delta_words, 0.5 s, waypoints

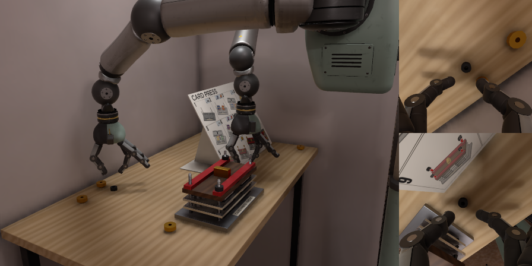R 136 378 1046, -1 100 -1, 96 1 30, 31, tips 0 -25 145, 23 102 129, 0 23 146, -23 100 131. L -269 382 985, 0 100 0, -98 0 -20, 31, tips 0 25 145, 23 -102 129, 0 -23 146, -23 -102 129. Base. Camera 1250, 0 27 96, 100 2 0

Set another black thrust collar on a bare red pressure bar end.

R left 2 down 5 near 4 tipaway 1 ccw 10 tipright 1 open 1t500500500i500500500m500500500r500503498 L away 1 open 1t500500500i500500500m500500500r500500500 B500500500
